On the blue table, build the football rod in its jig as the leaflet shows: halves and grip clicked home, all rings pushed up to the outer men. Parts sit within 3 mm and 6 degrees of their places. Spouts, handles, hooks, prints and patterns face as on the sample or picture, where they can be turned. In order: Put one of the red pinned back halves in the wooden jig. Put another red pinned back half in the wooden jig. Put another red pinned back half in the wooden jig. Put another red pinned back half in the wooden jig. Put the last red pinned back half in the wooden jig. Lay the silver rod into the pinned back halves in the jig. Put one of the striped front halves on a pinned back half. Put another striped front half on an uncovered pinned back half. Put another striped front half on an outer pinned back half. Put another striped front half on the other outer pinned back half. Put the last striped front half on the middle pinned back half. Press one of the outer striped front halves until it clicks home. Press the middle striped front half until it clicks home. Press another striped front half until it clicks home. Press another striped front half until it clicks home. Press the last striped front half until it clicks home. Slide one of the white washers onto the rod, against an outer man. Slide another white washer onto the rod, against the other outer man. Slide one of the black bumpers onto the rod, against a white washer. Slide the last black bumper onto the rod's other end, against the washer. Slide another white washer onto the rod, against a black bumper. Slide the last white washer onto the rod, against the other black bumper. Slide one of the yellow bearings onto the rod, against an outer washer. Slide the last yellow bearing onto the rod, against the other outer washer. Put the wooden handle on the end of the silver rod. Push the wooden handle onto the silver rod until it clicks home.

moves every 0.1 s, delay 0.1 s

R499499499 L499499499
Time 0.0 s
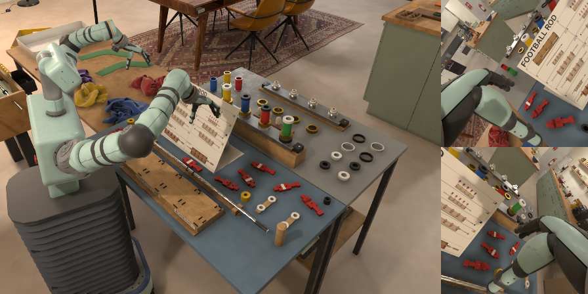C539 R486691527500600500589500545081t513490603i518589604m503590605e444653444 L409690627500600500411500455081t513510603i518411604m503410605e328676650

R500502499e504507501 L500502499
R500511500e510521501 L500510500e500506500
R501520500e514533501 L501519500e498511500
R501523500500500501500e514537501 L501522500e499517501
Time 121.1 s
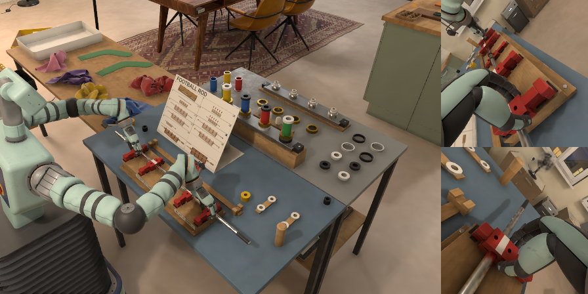C539 R489759473500600500569500427034t513515604i518561605m503562605e433711426 L407759559501600501431500573034t512485604i518439605m503438605e329734608

Li500495500m500496500
Rt500499500
R499498500
L499498500
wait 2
R498486500501499500500 L498490500
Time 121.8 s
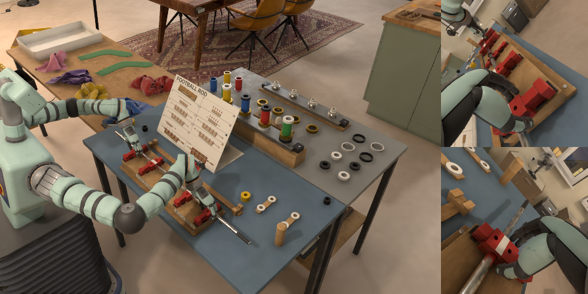C539 R489759473500600500569500427042t512512604i518567605m503567605e434711426 L407759559501600501431500573043t513488604i518433605m503433605e329734608

R498473502501498500500 L498481500
R496462507502496501500e501491503 L498473500
R494454512504493502500e503491506 L499470500
R493452517506490504500 L499474499
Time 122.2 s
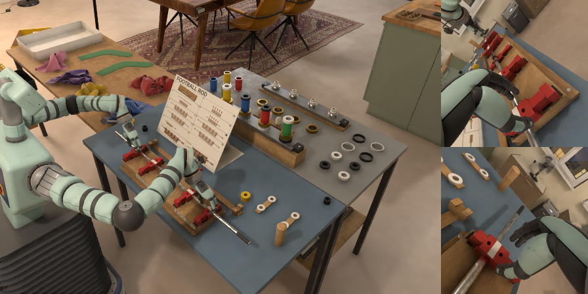C539 R489749474500600502571502430042t512512604i518567605m503567605e433707426 L407752559501600501431500572043t513488604i518433605m503433605e330729609

R492454523507487506500 L499481500
R491458526508486506500 L499488501
R490465526509485506500
R491469525509485506500
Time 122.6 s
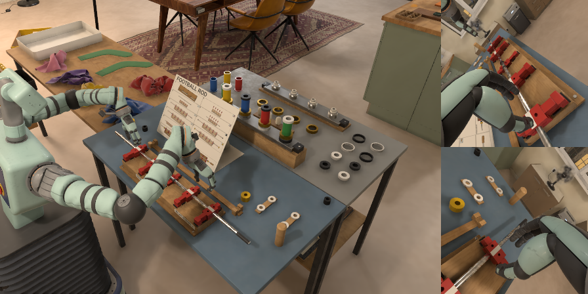C539 R486730484491599511582514445042t512512604i518567605m503567605e434703429 L407744559501600501431500573043t513488604i518433605m503433605e332724610

R491472525509485506500
R491475525509485506500
R491476526510484506500
R491476526509484506500
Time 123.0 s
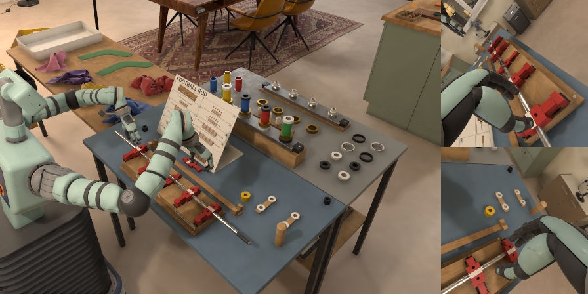C539 R482718496478595521590528468042t512512604i518567605m503567605e437702435 L407744559501600501431500573043t513488604i518433605m503433605e332724610

R491476525509485505500
R491476526509485505500
R490476526509485506500
R490476526509485506500
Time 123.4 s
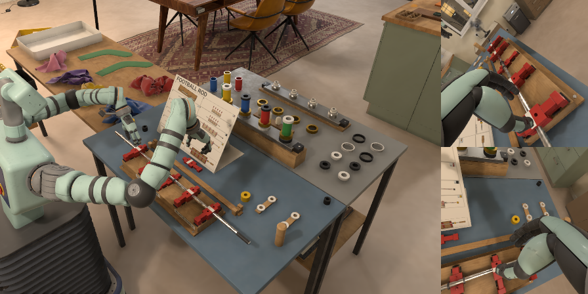C539 R479708507464589526592539495042t512512604i518567605m503567605e440701444 L407744559501600501431500573043t513488604i518433605m503433605e332724610

R491476526509485506500
R491476526509486506500e502489526
R491478525508487505500e501489526
R492482519506490504500e500491522
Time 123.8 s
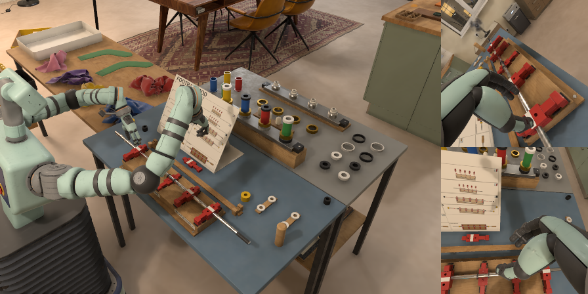C539 R475698519449581528586547521042t512512604i518567605m503567605e442697455 L407744559501600501431500573043t513488604i518433605m503433605e331724610

R494488513504493503500e500496518
R496492507503497501500e500499510
hold
hold
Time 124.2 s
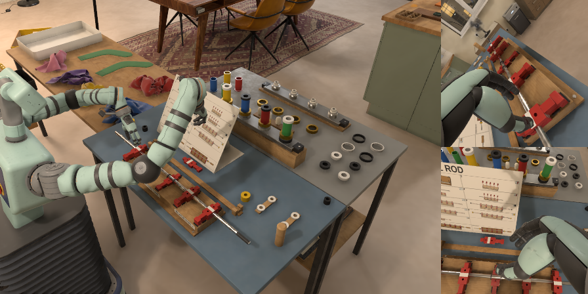C539 R473692525442577527581549534042t512512604i518567605m503567605e442694461 L407744559501600501431500573043t513488604i518433605m503433605e331724610

R498498499
hold
B507498500
B519495500
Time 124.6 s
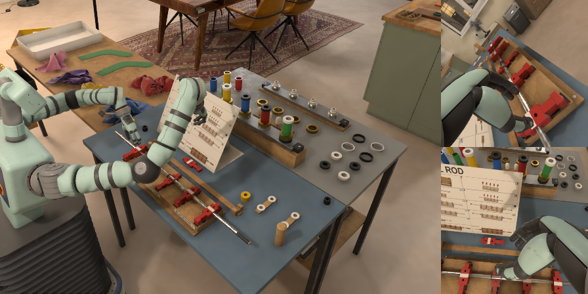C539 R473692525443577528581548533042t512512604i518567605m503567605e442694461 L407744559501600501431500573043t513488604i518433605m503433605e331723610

B531492500
B541490500
B549488501
B552487501
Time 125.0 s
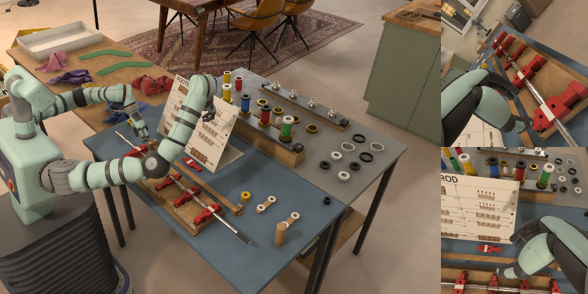C539 R483692531443577528581548534042t512512604i518567605m503567605e453694468 L418744565501600501431500572043t513488604i518433605m503433605e343724616

B551487500
B546488500
B538490500
B528493500
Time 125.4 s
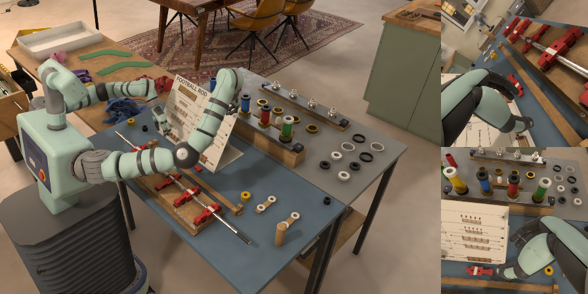C539 R505693543442577527581549533042t512512604i518567605m503567605e473694478 L438744577500600501431500572043t513488604i518433605m503433605e362723627

B515496500
hold
hold
hold
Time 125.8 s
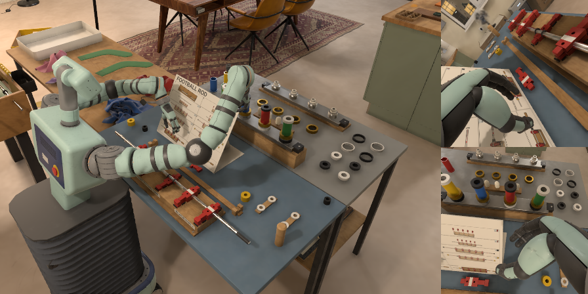C539 R512692547442577527581549534042t512512604i518567605m503567605e480694482 L445744581500600501431500572043t513488604i518433605m503433605e369723631

hold
L502501502
hold
hold
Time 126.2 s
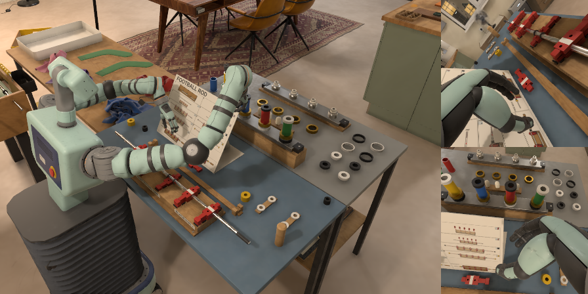C539 R511692547443577527581548534042t512512604i518567605m503567605e480694482 L445744581501600501431500572043t513488604i518433605m503433605e369723631

hold
R491498508501499500500
R486499520
R480500532501498501500
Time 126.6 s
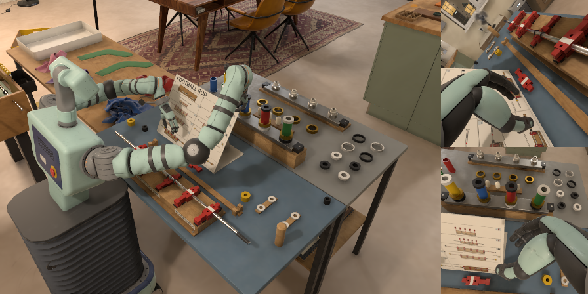C539 R510692548442577528581548534042t512512604i518567605m503567605e480694483 L445744580501600501431500572043t513488604i518433605m503433605e369723631

R475501540502496501500
R473501544502496501500e499505533
R472500545503496502500e497506536
R473501546503495502500e494505538
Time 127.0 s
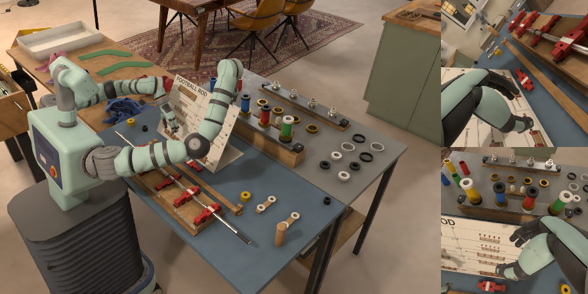C539 R500693565440576526578549539042t512512604i518567605m503567605e480695493 L445744581501600501431500572043t513488604i518433605m503433605e369723631

R475501546503495502500e491505540
R477502548504495502500
R483504548505493502500
R499509539506491503500
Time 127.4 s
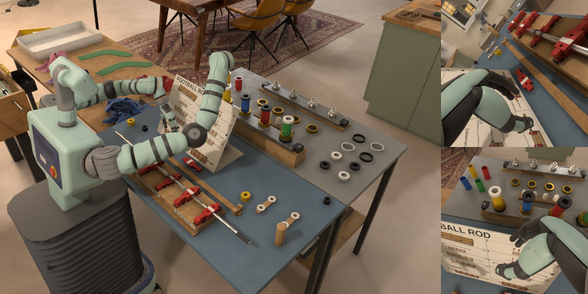C539 R490694586435572525573549547042t512512604i518567605m503567605e476697510 L445744580501600501431500572043t513488604i518433605m503433605e369723631

R512515527506491504500
R511519513505494502500
R505519503
R502511498501500500500
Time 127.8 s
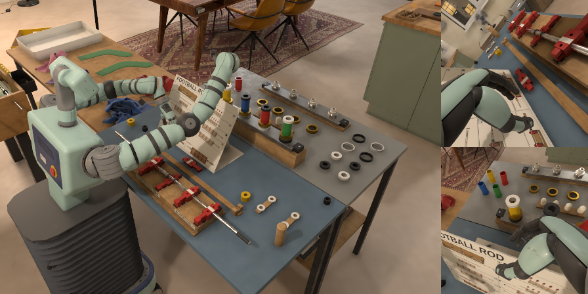C539 R492702599429567521564548560043t512512604i518567605m503567605e471699522 L445744581501600501431500572043t513488604i518433605m503433605e369723631

hold
hold
hold
hold
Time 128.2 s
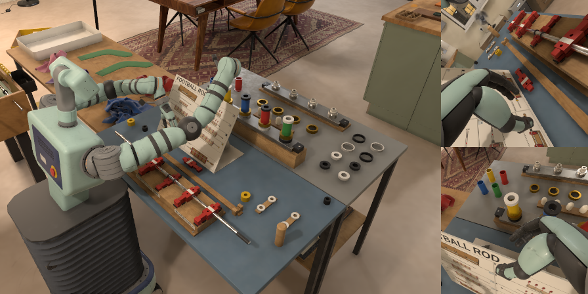C539 R493704599429567522564548560043t512512604i518567605m503567605e472700522 L445744581501600501431500572043t513488604i518433605m503433605e369723631

hold
R498499498
R498499497
hold
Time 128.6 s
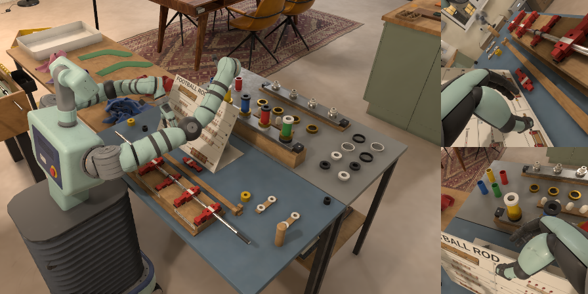C539 R493704599429567522564548560043t512512604i518567605m503567605e472700522 L445744581501600501431500572043t513488604i518433605m503433605e369723631

hold
hold
R492504501t500506500i500495500m500495500
R487510503
R485513504i500495500m500495500
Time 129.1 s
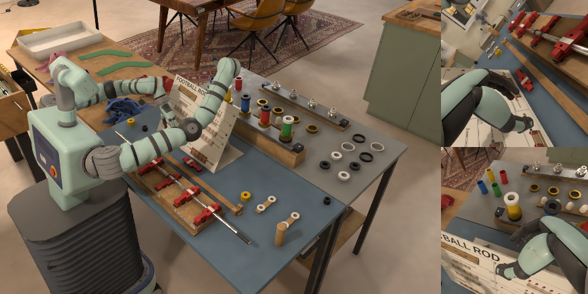C539 R492705599429567522564548560041t513512605i518566605m503566605e472702521 L445744581501600501431500572043t513488604i518433605m503433605e369723631

R484513504t500504500i500494500m500495500
R485511504t500504500i500494500m500495500
R487509503500499500500t500504500i500494500m500495500
R492505502t500504500i500494500m500495500
